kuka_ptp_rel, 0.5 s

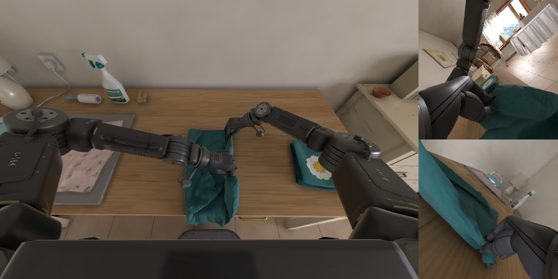R joints 60 32 -81 62 119 -50 -77, 569 -99 818, 3 18 -98, 12 98 19, 0, tips 14 34 106, 18 45 106, 3 42 107, -10 38 102, -23 40 92. L joints 79 35 -110 124 53 -14 15, 327 -71 925, 0 -39 -92, 0 92 -39, 0, tips 12 -32 104, 18 -42 105, 3 -40 106, -10 -38 102, -24 -40 92. Torso joints 743. Base. Head 0 54. Camera 127 -1 1403, 58 0 -81, 0 -100 0

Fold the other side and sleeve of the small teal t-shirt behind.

R: PTP_REL {A1 5.12, A2 -0.67, A3 -4.16, A4 2.92, A5 -5.33, A6 -0.74, A7 9.60}
L: PTP_REL {A1 0.35, A2 3.84, A3 -2.90, A4 0.90, A5 -0.09, A6 5.80, A7 -2.76}
